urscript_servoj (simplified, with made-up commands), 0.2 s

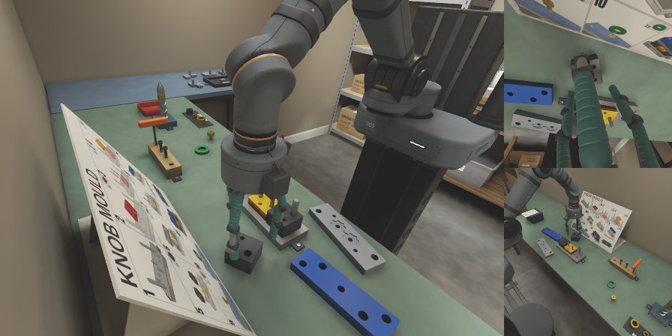R joints -8 4 42 95 -14 51 -69, 616 44 885, -1 0 -100, 86 -51 -1, 86. Torso joints 762. Base. Camera 833 315 1266, -52 -66 -55, -81 58 7
servoj([-0.1375, 0.0783, 0.7405, 1.6497, -0.2394, 0.8894, -1.2027])
rq_move(84)
set_torso([0.762])
set_base([0.000, 0.000, 0.0000])

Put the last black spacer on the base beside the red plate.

servoj([-0.1391, 0.0812, 0.7399, 1.6624, -0.2329, 0.8673, -1.1936])
